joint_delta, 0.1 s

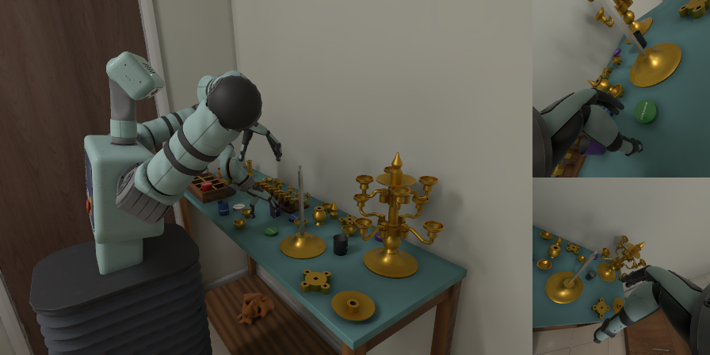R joints -35 139 87 129 145 -125 155, 360 -196 334, 0 0 -100, 82 -57 1, 81, tips 13 -10 103, 18 89 104, 3 90 105. L joints 108 39 -107 115 61 -59 109, 460 -12 61, 0 1 -100, -87 50 1, 59, tips 12 -3 104, 18 -76 105, 3 -75 105. Torso joints 205. Base. Camera -51 -950 580, 46 82 -33, 86 -51 -6

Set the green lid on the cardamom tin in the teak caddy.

R501500500500501500501500t500500500 L488450510436497554424501t500500500i500500500m500500500 B500500500
